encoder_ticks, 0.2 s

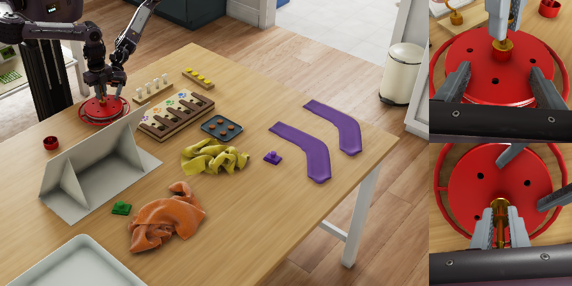R joints 96 26 -108 100 -74 2 171, 454 -87 896, 0 0 -100, 14 99 0, 17. L joints 51 46 -105 110 16 -10 -128, 430 -46 857, 47 -80 -37, -86 -51 0, 72. Torso joints 739. Base. Camera 1961 -1112 2112, -50 58 -64, 76 65 0
3137,2349,816,3185,1211,2074,3993,17,2633,2572,852,3298,2226,1936,592,72,739,0,0,2048

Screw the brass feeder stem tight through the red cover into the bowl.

3137,2349,816,3183,1210,2076,3991,29,2633,2568,847,3289,2208,1923,596,72,738,0,0,2048
